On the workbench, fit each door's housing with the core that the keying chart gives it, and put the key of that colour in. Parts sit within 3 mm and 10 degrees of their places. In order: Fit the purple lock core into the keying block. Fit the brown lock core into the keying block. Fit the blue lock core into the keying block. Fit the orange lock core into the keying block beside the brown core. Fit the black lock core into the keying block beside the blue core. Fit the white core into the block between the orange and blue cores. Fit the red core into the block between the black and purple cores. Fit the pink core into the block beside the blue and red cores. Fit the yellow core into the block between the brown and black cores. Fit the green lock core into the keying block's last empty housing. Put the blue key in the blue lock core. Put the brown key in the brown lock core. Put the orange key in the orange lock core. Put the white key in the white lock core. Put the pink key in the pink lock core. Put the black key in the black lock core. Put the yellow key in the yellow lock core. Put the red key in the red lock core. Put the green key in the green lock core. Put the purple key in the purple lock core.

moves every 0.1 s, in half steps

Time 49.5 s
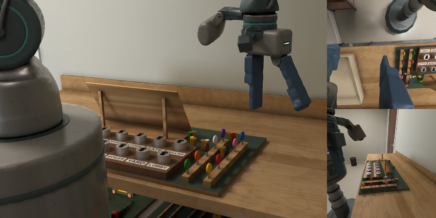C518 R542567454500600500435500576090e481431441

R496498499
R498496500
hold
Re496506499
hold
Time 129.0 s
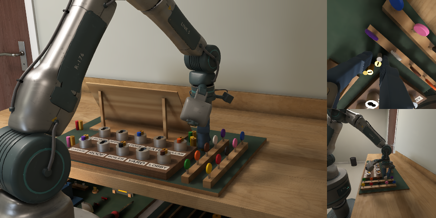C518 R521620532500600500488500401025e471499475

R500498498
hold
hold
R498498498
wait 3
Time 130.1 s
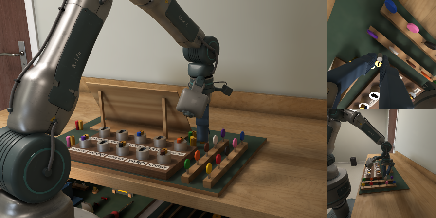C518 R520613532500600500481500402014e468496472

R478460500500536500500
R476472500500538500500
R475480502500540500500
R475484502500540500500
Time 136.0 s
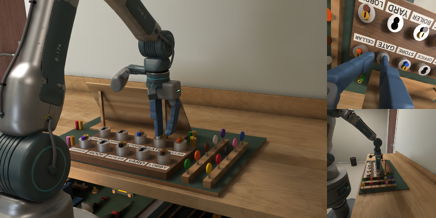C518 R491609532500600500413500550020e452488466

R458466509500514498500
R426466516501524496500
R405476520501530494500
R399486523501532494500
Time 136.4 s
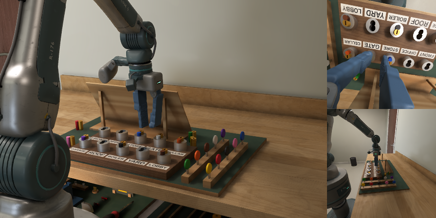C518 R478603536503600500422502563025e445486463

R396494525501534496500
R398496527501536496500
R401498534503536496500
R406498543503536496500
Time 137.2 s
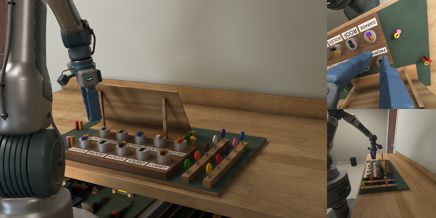C518 R439602556511599498465505593025e431489475

R445498588505536495500
R452500591507534495500
R458502594507534495500
R458508592507532495500
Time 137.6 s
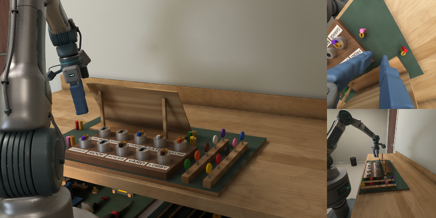C518 R429603575515599498491503600025e426499491

R461520585505530495500
R468528572505526497500
R480532545505516497500
R491528519504506499500
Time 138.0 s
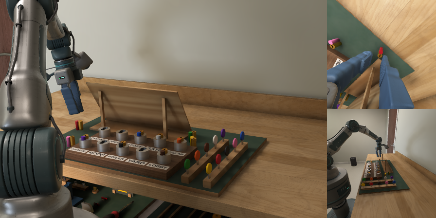C518 R422609591517598497510501600025e421511504

R498514502
hold
hold
R501510496
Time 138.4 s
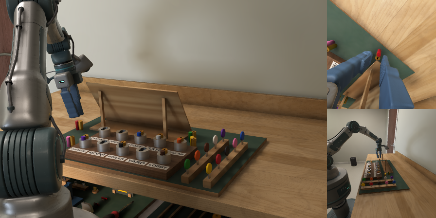C518 R421611591517598498510500600025e421512505

R501522494
R501528494
R501528496
R499526496
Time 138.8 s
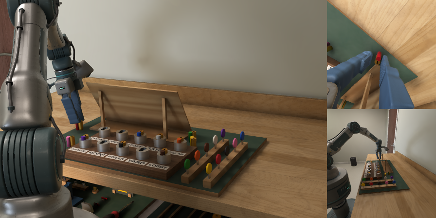C518 R421617591517598498510500600025e421514506

R499520496
R499510496
R501502496
hold
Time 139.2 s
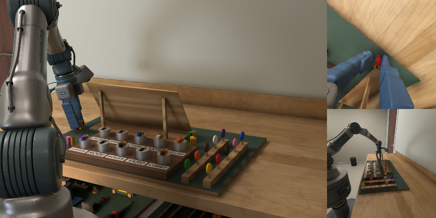C518 R421620591517598498510500600025e421515507

R500496498500500500475
hold
hold
hold
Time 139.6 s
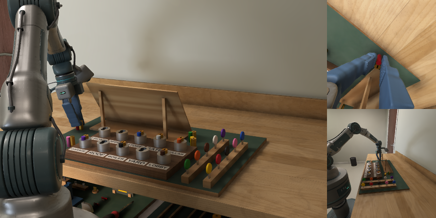C518 R421620591517598498510500600014e421515507

hold
hold
R501478496
R501456494
R505432485500494500500
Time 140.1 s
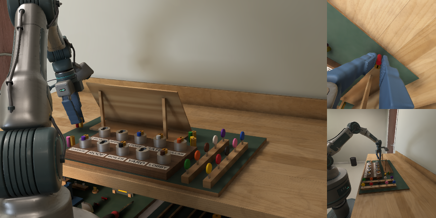C518 R422616591517598498510500600014e421513505

R511424473500486502500
R520440455500478502500
R526466444500472502500
R527486434500466502500
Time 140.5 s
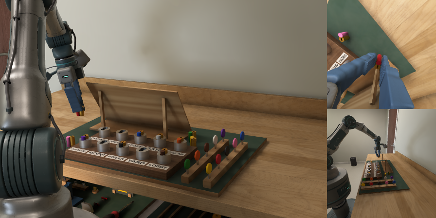C518 R425605582516599501495500600014e424503495

R528494432500464502500
R530496430498464502500
R530496430498464502500
R530496430500464502500
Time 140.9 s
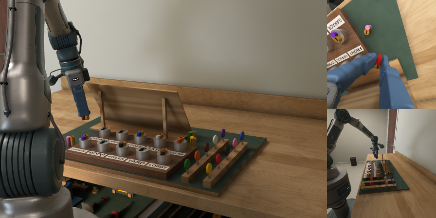C518 R431604568514599505468500595014e427494483

R530496428500464500500
R530496428500464500500
R530498430500464500500
R532498430500464498500
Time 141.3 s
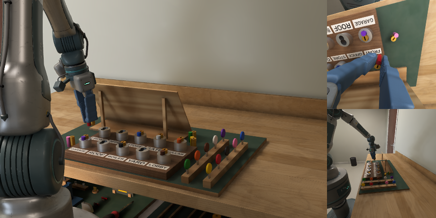C518 R438604554512599509443499582014e430487470

R530498430500464498500
R530498430500464498500
R530500430500464498500
R527502434500466498500
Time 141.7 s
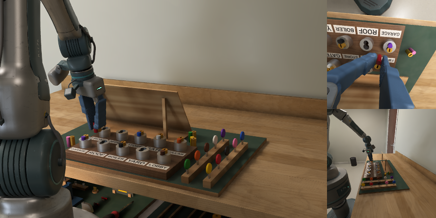C518 R445605539510599513423499564014e432482457

R526504442500470498500
R517508458498478498500
R511510473498488498500
R504506487
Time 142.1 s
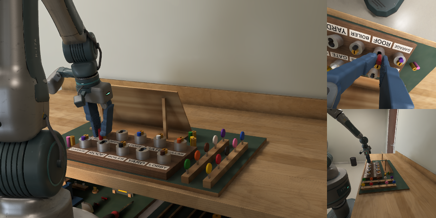C518 R448607530508599515414500550014e433481450

R501500494500498500500
hold
hold
R500502498502502502500
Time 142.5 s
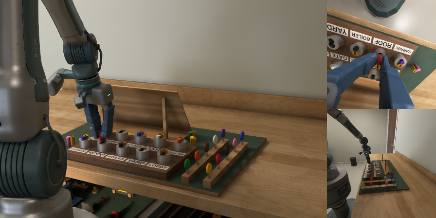C518 R449607530508599515413500550014e433481450

R500506498502504502500
R498512498
R499512496
R499508496
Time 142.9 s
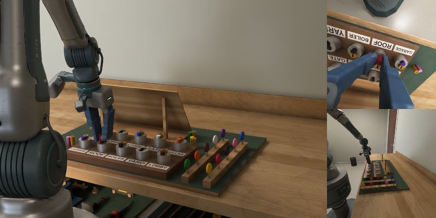C518 R449610530508599515414499551014e434481452

hold
hold
hold
R500498498500500500510
R500498498500500500506
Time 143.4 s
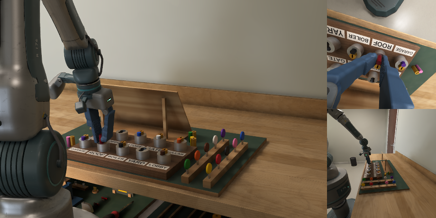C518 R449611530508599515414499551014e434481452

hold
hold
R498490498
R498480498
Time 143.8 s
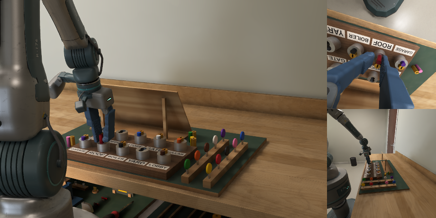C518 R449610530508599515414499551020e434481452

R498468498
R498460498
R501468496495500503500
R509482495488500508500
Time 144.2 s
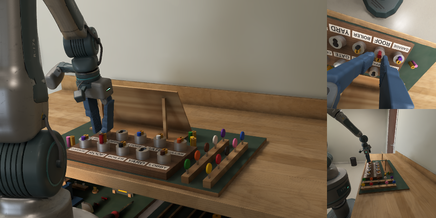C518 R449603530506599513414499551020e433480448

R515496492482500509500
R515500492480500509500
R510504491483500507500
R505510493
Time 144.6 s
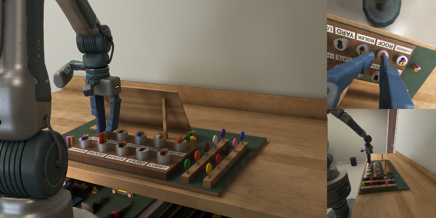C518 R451604529500600500414500551020e435482454

R501518496
R499522496
R500524498
R500520498
